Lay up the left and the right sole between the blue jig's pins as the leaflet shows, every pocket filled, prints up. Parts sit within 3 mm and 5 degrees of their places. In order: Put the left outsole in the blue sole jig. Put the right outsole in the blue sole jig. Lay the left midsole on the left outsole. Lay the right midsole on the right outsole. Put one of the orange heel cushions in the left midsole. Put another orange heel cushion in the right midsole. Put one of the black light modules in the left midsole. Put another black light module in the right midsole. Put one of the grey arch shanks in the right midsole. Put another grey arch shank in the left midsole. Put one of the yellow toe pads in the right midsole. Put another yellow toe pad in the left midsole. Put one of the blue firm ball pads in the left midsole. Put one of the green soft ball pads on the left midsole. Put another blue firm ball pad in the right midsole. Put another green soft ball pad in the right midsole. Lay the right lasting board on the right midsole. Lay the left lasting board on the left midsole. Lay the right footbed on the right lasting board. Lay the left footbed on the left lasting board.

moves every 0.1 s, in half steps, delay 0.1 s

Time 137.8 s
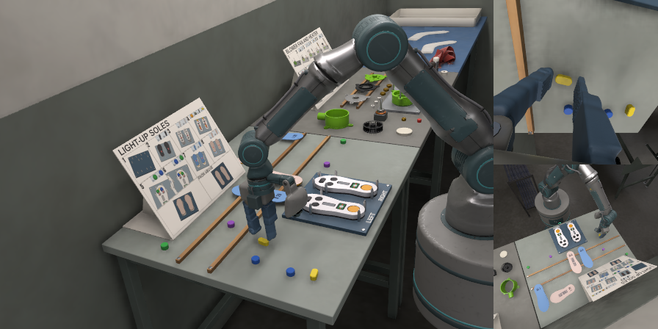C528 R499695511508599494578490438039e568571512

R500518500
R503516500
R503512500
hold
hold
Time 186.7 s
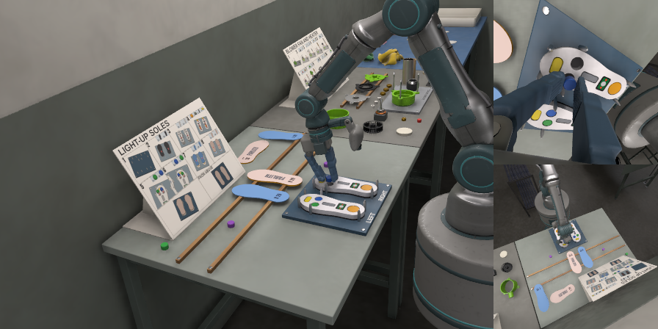C528 R550690570522597492592477468020e592560537

R502506499
R502508499
R502508499
R502508499
hold
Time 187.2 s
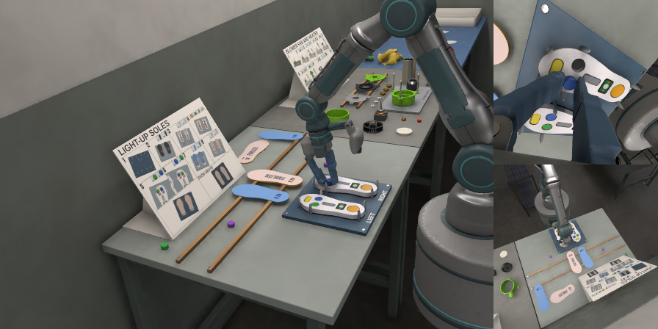C528 R550693570521597492592477468020e591561538

R504502499
hold
hold
R503496497500500500510
R503494497500500500507
R504494499
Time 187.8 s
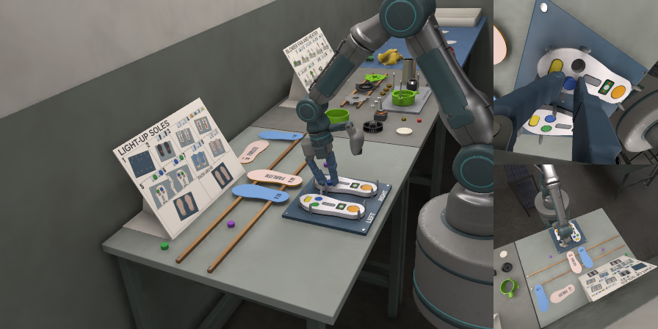C528 R551693570521597492592477468020e591561538

hold
hold
hold
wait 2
R502472499
R497448497500502500500
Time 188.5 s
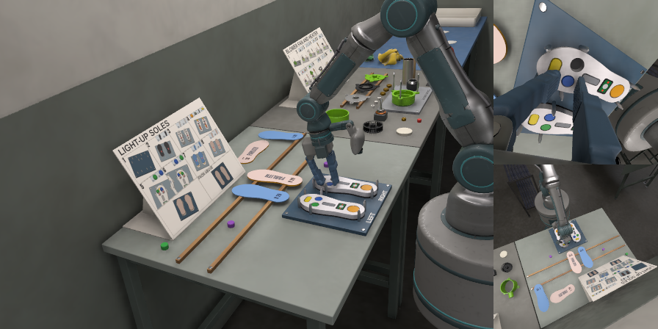C528 R551693570521597492592477468027e591561538

R474446486498516501500
R444462475496534501500
R412478464493552505500
R393488455490562507500
R385494451491568508500
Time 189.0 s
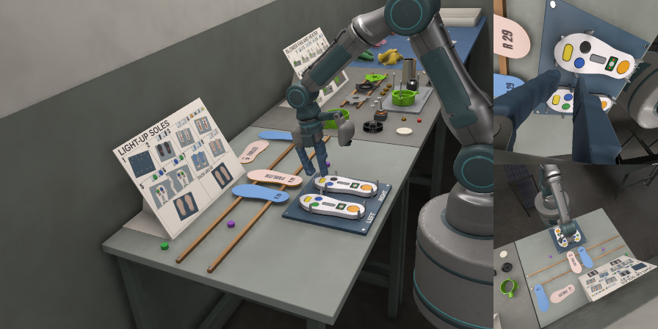C528 R539682565517597485582478448027e591560535

R382498450491570511500
R382498448492570512500
R384498450494570513500
R382498450495570513500
R382496451496570516500
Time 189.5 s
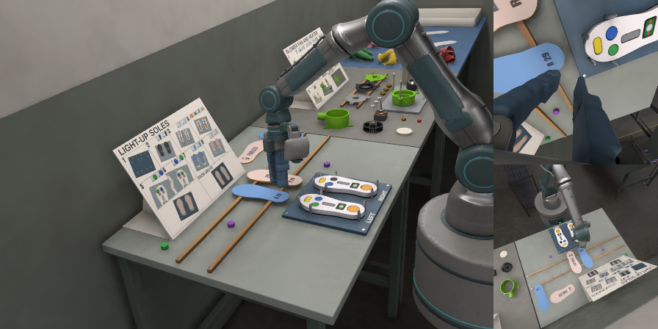C528 R507682552496597475536477409027e581566534

R382498450499570516500
R382496450499570516500
R381496450501570514500
R384496452503570514500
R388498452504568513500
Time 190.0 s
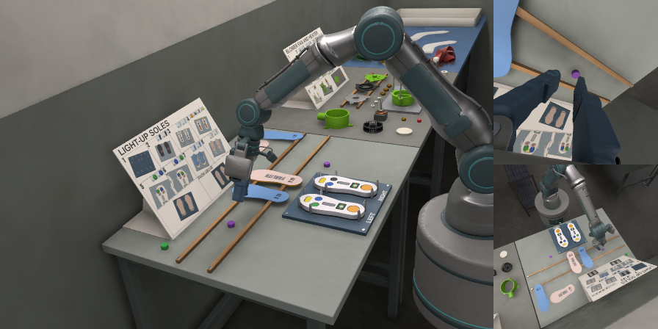C528 R475682539472595486475478406027e571570526

R392496454504564513500
R393496455506564513500
R392496454507564512500
R397502455509560511500
R402510460508556509500
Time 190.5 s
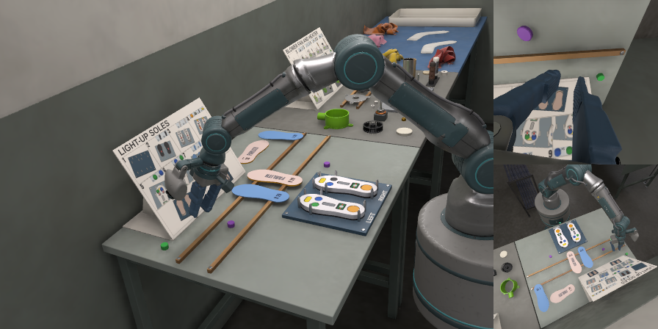C528 R444682526463592512426479436027e555583514

R413520466509552508500
R432536472508540508500
R454546480506528506500
R477538492503516505500
R494526499
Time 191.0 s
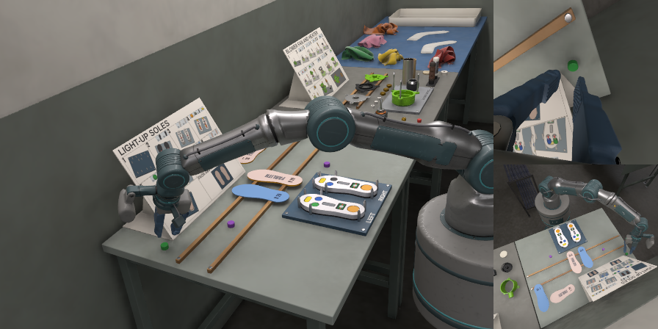C528 R423690518469589532407478471027e537615503

R502508500502500502500
hold
hold
hold
hold
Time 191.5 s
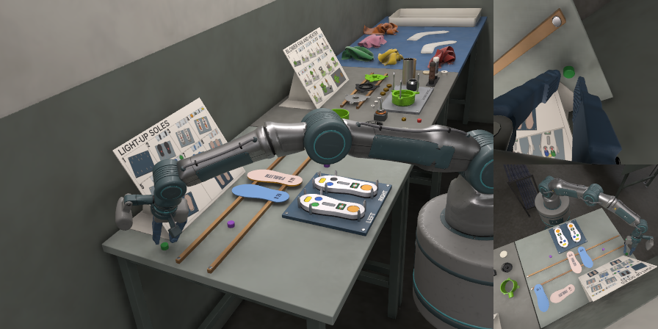C528 R422694517469589534406477473027e536619502

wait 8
R503502505
R503508509
R503514509
R503516505
R504514501
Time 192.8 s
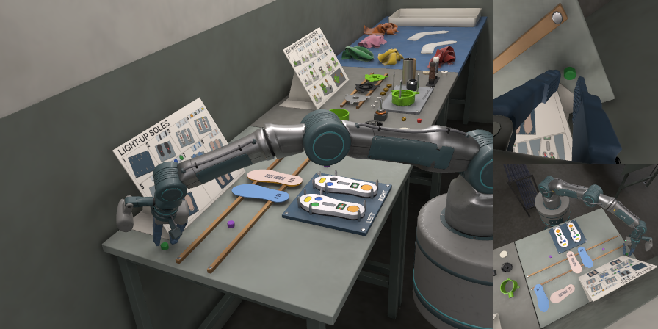C528 R422697519469589534406477473027e536620503

R504510501
R504504501
hold
hold
R504496501498500500490
hold
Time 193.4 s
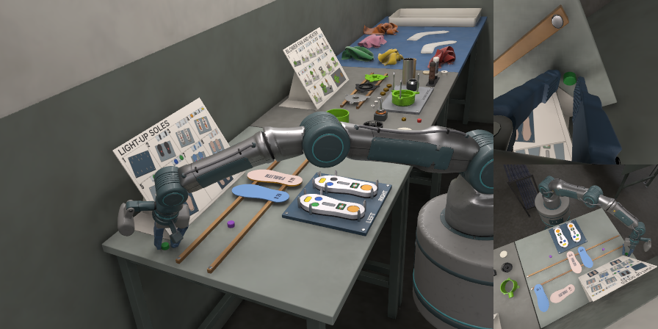C528 R422699519469589534406477473027e535621503

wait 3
R504496499500500500497
hold
hold
R504496501
R504492501
R504470501
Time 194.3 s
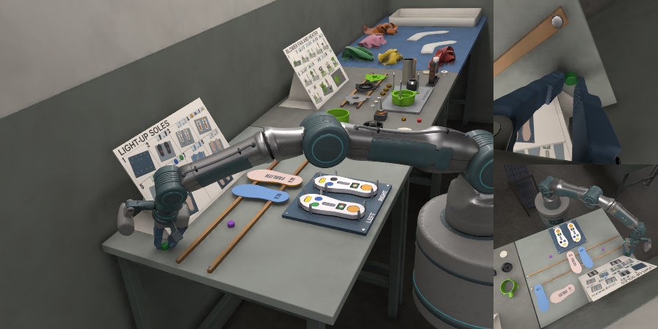C528 R422699519469589533406478473020e535621503

R506444501
R521430508500502502500
R541432520500504500500
R573444535500508500500
R601462549500512500500
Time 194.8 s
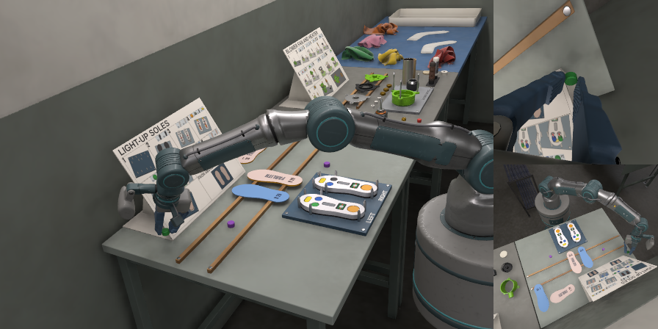C528 R426686521469589534406477475020e540609504

R615478555500514500500
R620492556500514498500
R621500557500514498500
R620498558500514498500
R620498559500516498500
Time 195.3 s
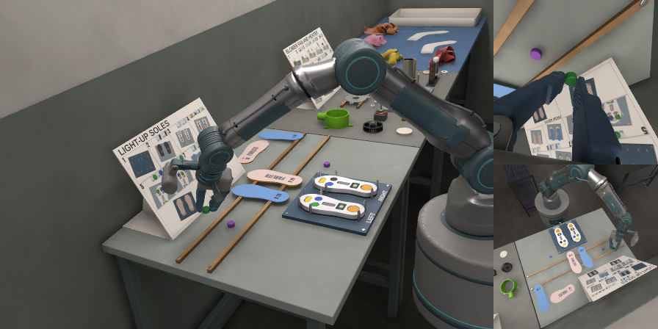C528 R456682535472589537404476486020e558580510

R621500558500516498500
R621500558500514498500
R621498559500514498500
R620498560500516498500
R620498560500516498500
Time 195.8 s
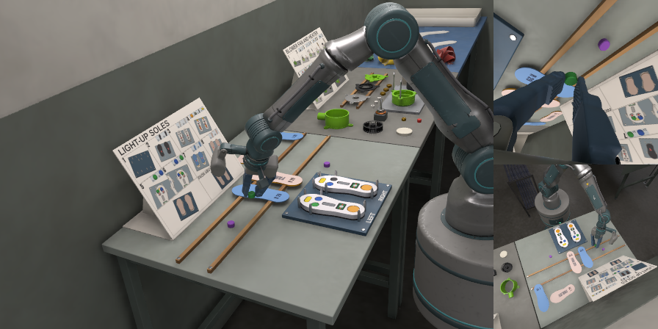C528 R488682551477589540403476498020e577564516

R620498560500516498500
R620498559500514498500
R620500560502514498500
R620500560502516498500
R617500558500516498500
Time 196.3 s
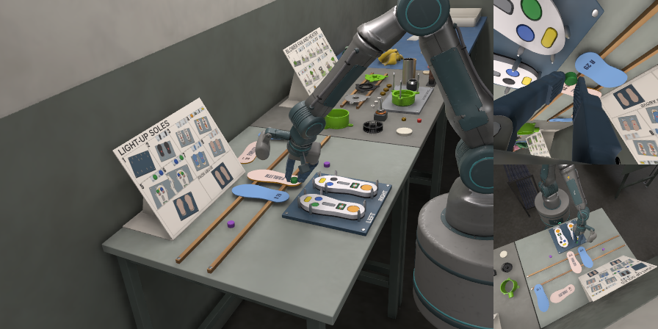C528 R521682567483589542404476511020e595555520

R614502558500514500500
R597512549502512499500
R574520538501510497500
R541526522501506497500
R513526508
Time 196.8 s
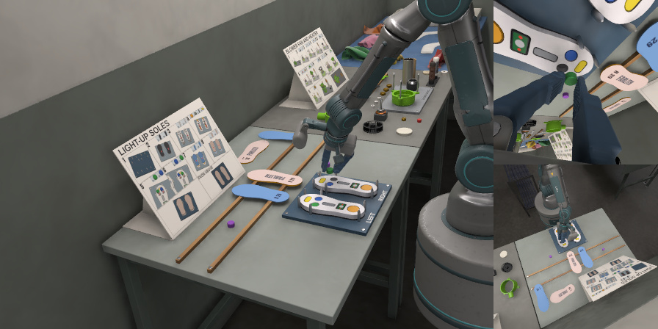C528 R548685580488589544405476522020e607552524

R502518499
hold
hold
hold
hold
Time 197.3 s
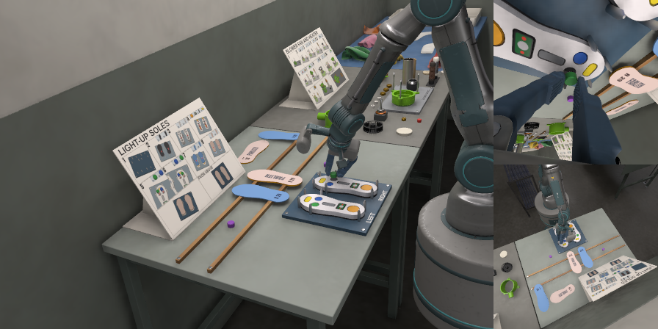C528 R550689581489589544406477523020e604553526

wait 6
R500498500
hold
hold
hold
R502500499
R504502499
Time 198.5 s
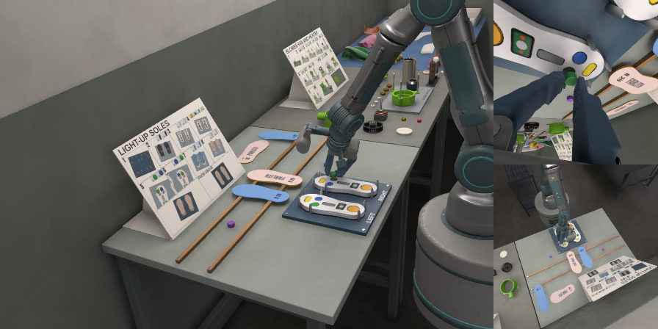C528 R549689582489589544406477523020e604553526

R503506497503500501500
R501506497
R502506499
R503508501
R502506499
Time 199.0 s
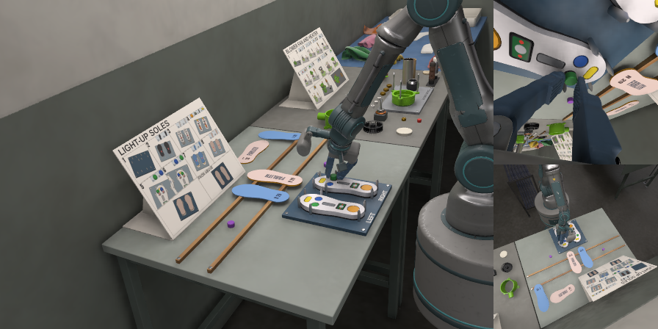C528 R550691581489588545406476523020e602554527

R500502500
hold
R500498500
R500496500500500500507
R497494499
R497492499
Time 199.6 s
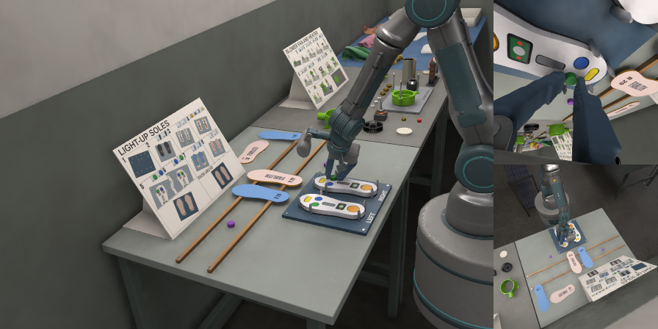C528 R550692581489589545406477523020e601554527

hold
hold
hold
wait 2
R502480499
R502462499
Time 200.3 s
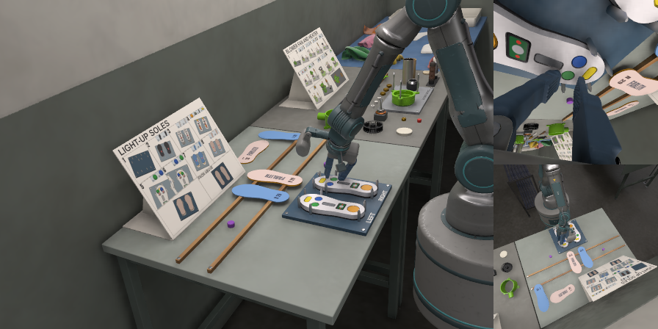C528 R549691581489588545406476523027e601554527

R504446499
R502440499
R503448501
R503462501
R500480500
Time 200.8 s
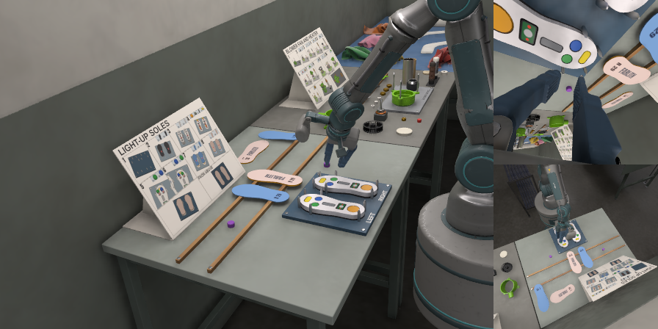C528 R549678581489589545406476523027e613550520

hold
R502498499
hold
hold
hold
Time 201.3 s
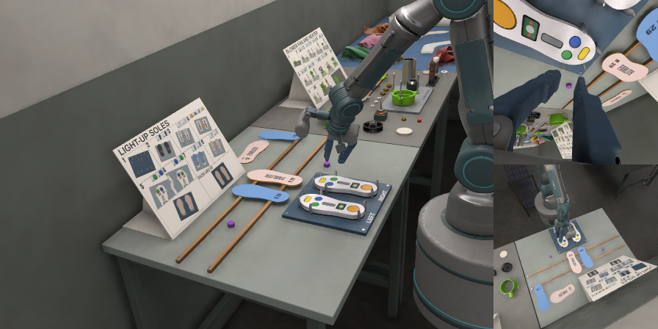C528 R549676582489589545406476523027e614550520

B502497500
B506489500
B512477500
B519465499
B524456499
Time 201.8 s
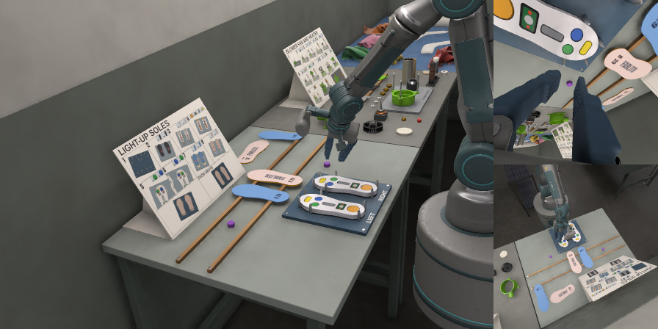C528 R550676586489588545406476523027e615550526

B527451500
B529448500
B529447499
B527449499
B524455499
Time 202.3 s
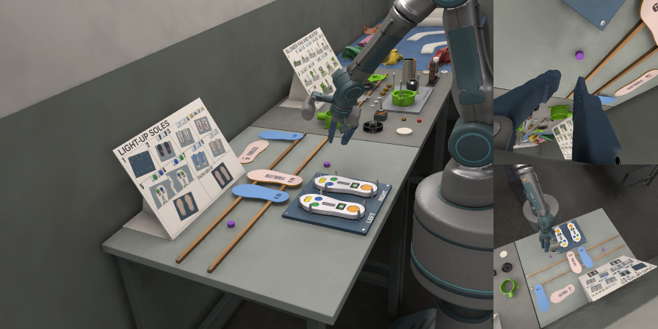C528 R558676617489589545406476523027e622550555

B520464499
B514475500
B507487500
hold
hold
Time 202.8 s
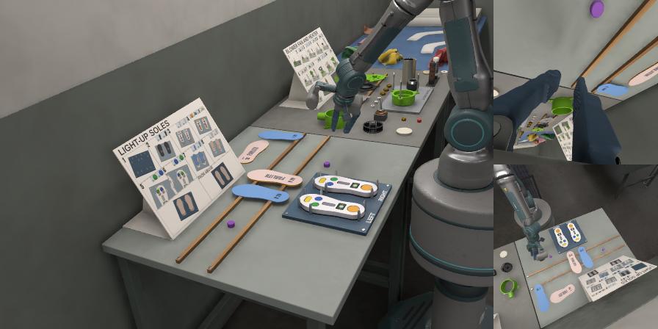C528 R563676636489589545406476524027e627550574

hold
hold
R488484485498492501500
R471470466494480500500
R446472440491466499500
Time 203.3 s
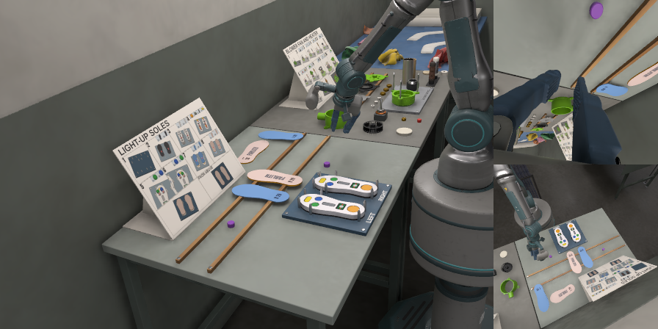C528 R562675634488589544405476521027e628550573

R426482421487454498522
R415492411485448497500
R412496409484446498540
R412498406484444496540
R413498407484444494540
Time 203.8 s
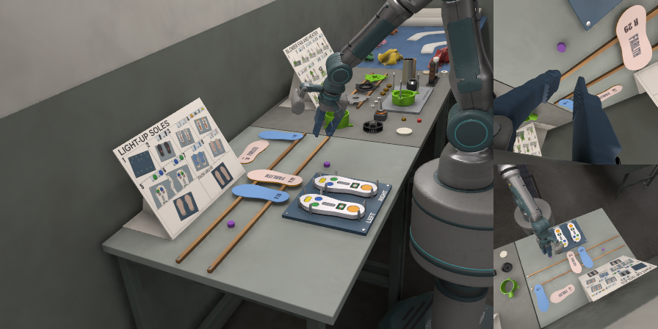C528 R542671614476593526403479484027e626550570

R412498406483446492540
R413498406484446491540
R412498407487444490529
R413500407488444489500
R415506406488446489500
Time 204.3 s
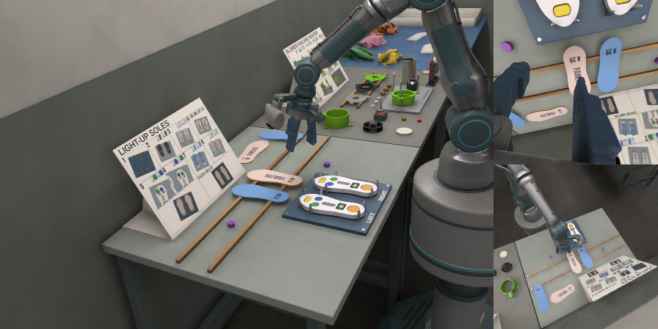C528 R516671587478598500425483436072e605556570

R417518410489448488500
R427542423492456488500
R440568437493464490500
R464578459494476494500
R485572481497488499500
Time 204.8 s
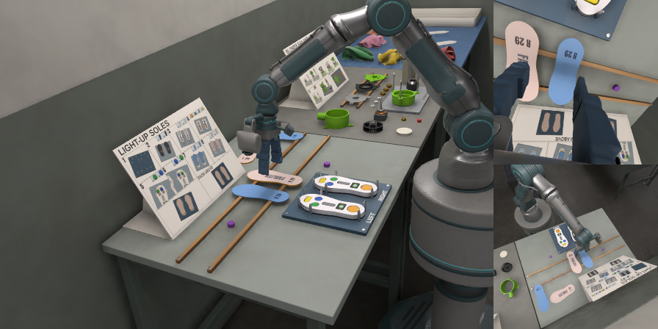C528 R497680567492599487452485413072e585568568

R497552495
R502534499
R502514499500500500500
hold
R503498501
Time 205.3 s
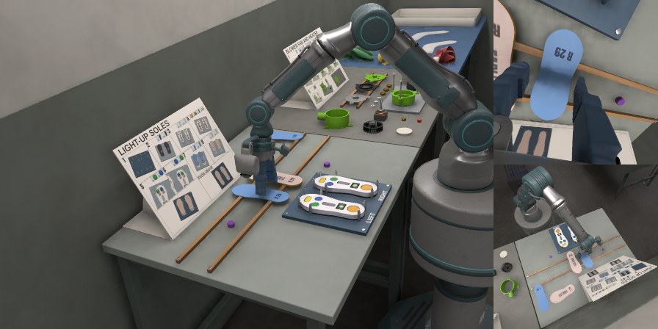C528 R494693564493599486457484411072e577575568

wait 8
R503496501
hold
hold
hold
R504502503
R503510505
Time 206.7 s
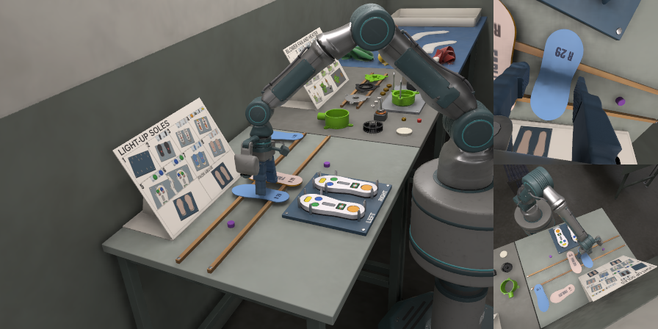C528 R494693565493599486457484411072e577575568

R502516504
R503516501
R503512501500500500500
R503508501
R502504499
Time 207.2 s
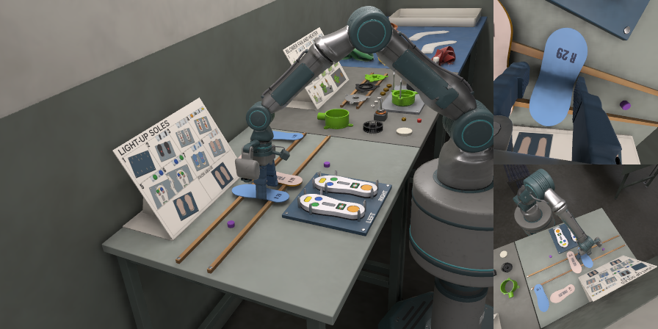C528 R495697565494599486457484411072e575576568

hold
R502498499
R503498501500500500483
hold
hold
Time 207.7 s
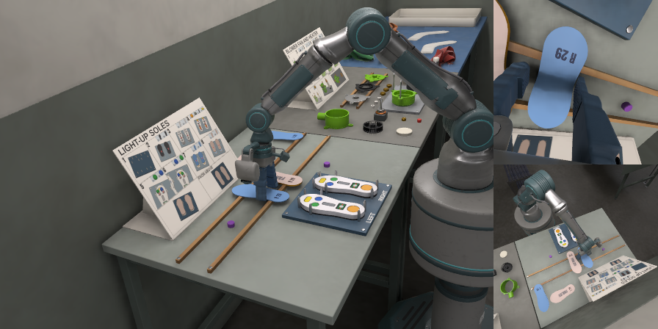C528 R494699565494599486457484411071e575577568

hold
hold
hold
R502470499
R506444499
R524434499
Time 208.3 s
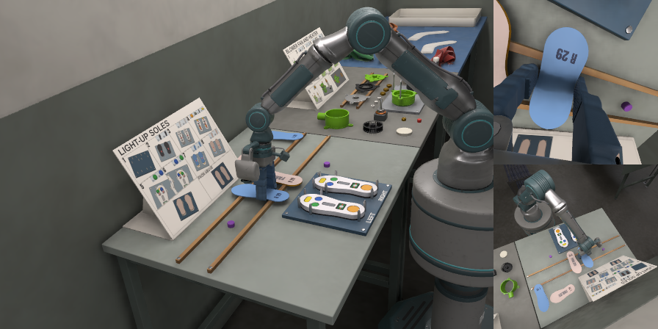C528 R494697565494599486457484411061e576576568

R546440498
R578454496
R607470492
R623486492
R624494491
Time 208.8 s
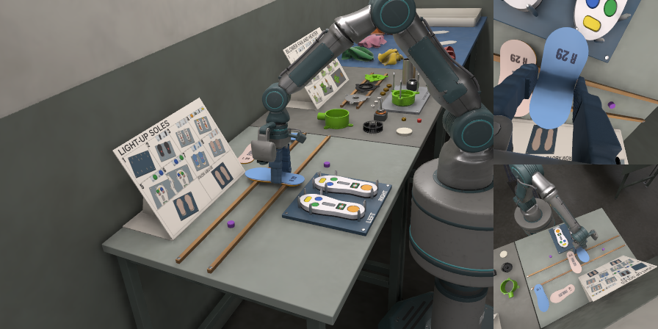C528 R510683564493599486457484411061e592563567

R624498491
R624500491
R621502492
R614502492500500500500
R597506493
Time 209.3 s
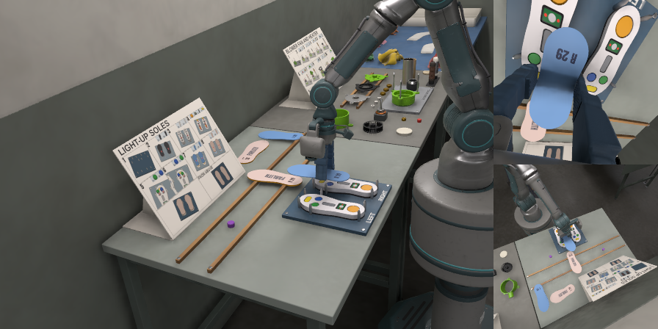C528 R544683562493599486457484411061e616552565

R577512494
R547516497
R523516498
R509510500
hold
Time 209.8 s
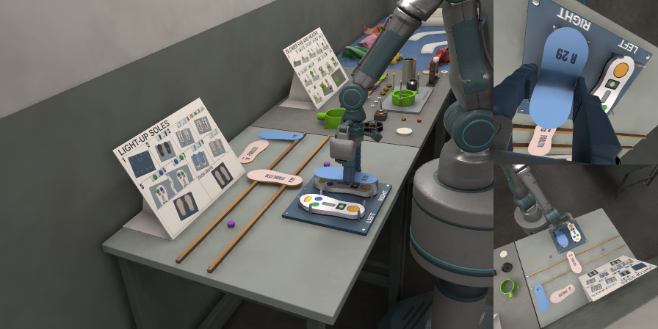C528 R561687561493599486457484411061e625549564

hold
hold
hold
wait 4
R502504499502502499500
R502512499503504496500
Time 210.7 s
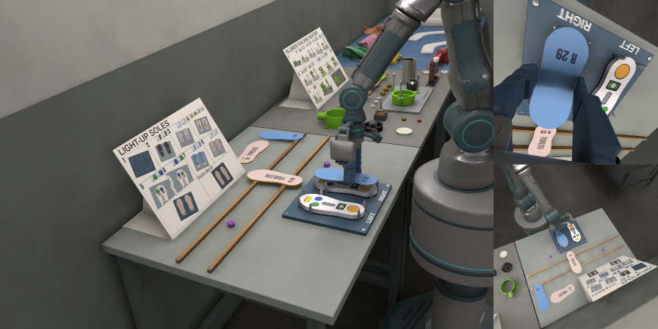C528 R561687561493599486457484411061e625550564

R500518500
R500520500
R502516499
R502510499
R502506499
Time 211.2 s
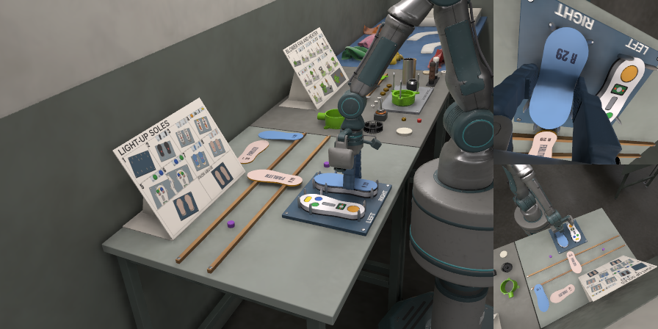C528 R561692561494599487455486412061e620551565

R502502499500498500510
R501498497
R500498496498500501500
hold
R503496496
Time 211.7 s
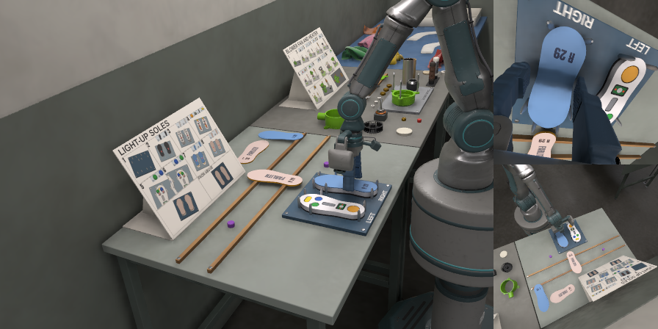C528 R560693560494599487455486412071e618551564

hold
hold
hold
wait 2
R503482501
R501466506
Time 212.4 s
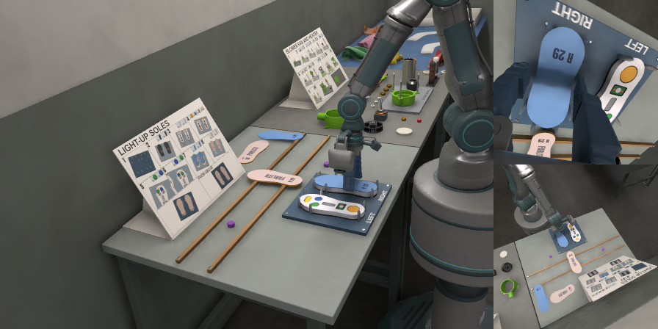C528 R560693560494599487455486412071e619551564

R488466535
R474476569
R465486599499500498500
R458492617501500497497
R456496625501500497500
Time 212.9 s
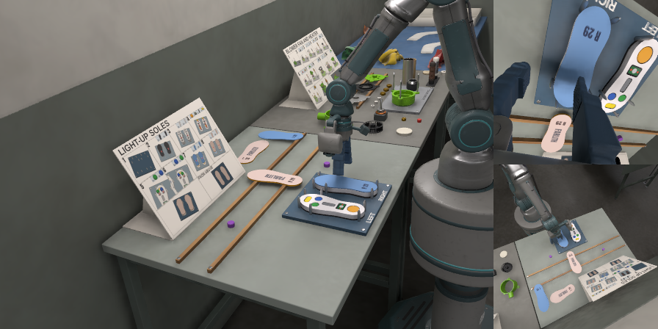C528 R554686576495599486455485412071e620551568

R457498627
R456498627502500499500
R456498625
R454498626503500496500
R454498626
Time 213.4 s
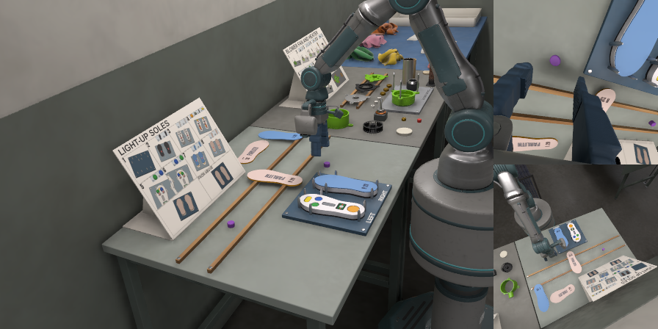C528 R541686611496599485455485412068e607558584

R454500626502500499500
R456498625502500499500
R454498626502500499500
R453500624502500499500
R455504623502500499500
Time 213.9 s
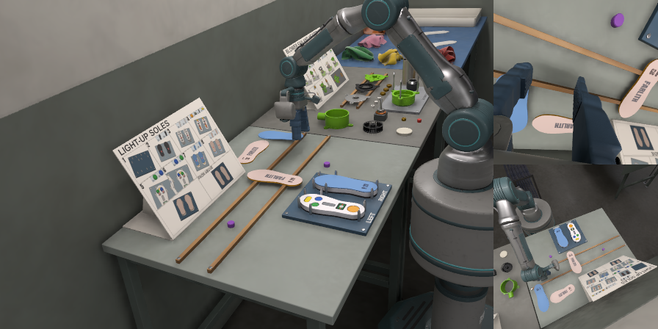C528 R528686645499599484455485412068e595571602

R458510617502500499500
R464522598500500500500
R471532572500500500500
R483532542
R492528515
